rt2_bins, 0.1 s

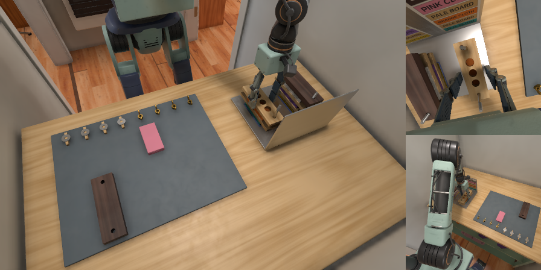R 518 228 79, 9 0 -100, 0 -100 0, 67. Base. Camera 862 -169 605, -47 26 -84, 41 91 5

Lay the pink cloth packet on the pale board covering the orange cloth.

0 128 127 135 128 128 128 131 128 128 128
